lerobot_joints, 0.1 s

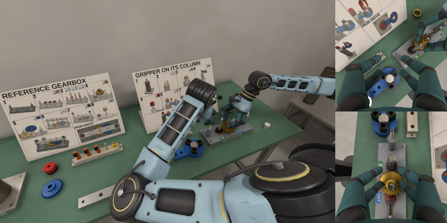R joints 60 40 -72 106 -97 69 -122, 439 -28 75, -1 48 -88, 100 2 0, 29, tips 19 -25 131, 19 21 130, -19 25 131, -19 -26 131. L joints 40 47 -40 129 -122 87 -70, 451 119 149, 37 -32 -87, -65 -76 1, 39, tips 19 28 131, 19 -28 131, -19 -28 131, -19 28 131. Torso joints 656. Base. Camera 71 406 588, 70 -27 -66, -38 -93 -3
{"right_j1.pos": 60.2, "right_j2.pos": 39.7, "right_j3.pos": -72.0, "right_j4.pos": 105.8, "right_j5.pos": -97.4, "right_j6.pos": 69.1, "right_j7.pos": -122.0, "right_grip.pos": 26, "right_thumb_x.pos": 18.6, "right_thumb_y.pos": -24.8, "right_thumb_z.pos": 130.8, "right_index_x.pos": 18.6, "right_index_y.pos": 20.7, "right_index_z.pos": 130.1, "right_middle_x.pos": -18.6, "right_middle_y.pos": 25.4, "right_middle_z.pos": 131.0, "right_ring_x.pos": -18.6, "right_ring_y.pos": -25.7, "right_ring_z.pos": 131.0, "left_j1.pos": 39.7, "left_j2.pos": 47.4, "left_j3.pos": -40.4, "left_j4.pos": 129.0, "left_j5.pos": -121.6, "left_j6.pos": 87.3, "left_j7.pos": -70.2, "left_grip.pos": 35, "left_thumb_x.pos": 18.6, "left_thumb_y.pos": 27.8, "left_thumb_z.pos": 131.1, "left_index_x.pos": 18.6, "left_index_y.pos": -27.8, "left_index_z.pos": 131.4, "left_middle_x.pos": -18.6, "left_middle_y.pos": -28.3, "left_middle_z.pos": 130.9, "left_ring_x.pos": -18.6, "left_ring_y.pos": 28.2, "left_ring_z.pos": 131.2, "t1.pos": 655.6, "forward.pos": 0.0, "left.pos": 0.0, "turn_left.pos": 0.0}

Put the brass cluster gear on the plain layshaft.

{"right_j1.pos": 60.2, "right_j2.pos": 39.6, "right_j3.pos": -72.1, "right_j4.pos": 105.8, "right_j5.pos": -97.5, "right_j6.pos": 69.2, "right_j7.pos": -121.9, "right_grip.pos": 40, "right_thumb_x.pos": 18.6, "right_thumb_y.pos": -30.2, "right_thumb_z.pos": 130.9, "right_index_x.pos": 18.6, "right_index_y.pos": 30.4, "right_index_z.pos": 130.6, "right_middle_x.pos": -18.6, "right_middle_y.pos": 31.8, "right_middle_z.pos": 131.0, "right_ring_x.pos": -18.6, "right_ring_y.pos": -32.1, "right_ring_z.pos": 131.0, "left_j1.pos": 39.7, "left_j2.pos": 47.4, "left_j3.pos": -40.5, "left_j4.pos": 128.9, "left_j5.pos": -121.6, "left_j6.pos": 87.3, "left_j7.pos": -70.2, "left_grip.pos": 35, "left_thumb_x.pos": 18.6, "left_thumb_y.pos": 27.9, "left_thumb_z.pos": 131.1, "left_index_x.pos": 18.6, "left_index_y.pos": -27.9, "left_index_z.pos": 131.3, "left_middle_x.pos": -18.6, "left_middle_y.pos": -28.5, "left_middle_z.pos": 131.6, "left_ring_x.pos": -18.6, "left_ring_y.pos": 28.3, "left_ring_z.pos": 131.2, "t1.pos": 655.6, "forward.pos": 0.1, "left.pos": 0.2, "turn_left.pos": 0.0}
